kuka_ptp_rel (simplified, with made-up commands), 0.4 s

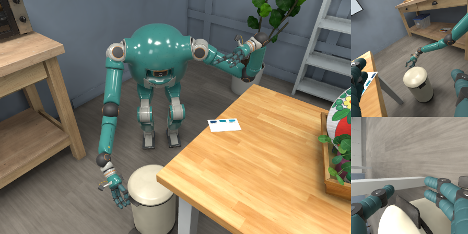R joints 76 23 13 44 -122 38 -76, 798 -218 361, 72 41 -55, -34 -49 -80, 46, tips 0 -32 145, 12 31 147, -12 31 147. L joints 48 66 58 120 -54 89 -132, 428 293 883, 37 -88 -31, -88 -23 -41, 126, tips 0 75 145, 12 -74 147, -12 -74 147. Torso joints 137. Camera 1533 -65 1468, -77 9 -63, 11 99 1

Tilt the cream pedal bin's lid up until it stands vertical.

R: PTP_REL {A1 -2.52, A2 -1.78, A3 -2.33, A4 7.96, A5 -6.15, A6 0.81, A7 9.15}
R: GRIP(46.2)
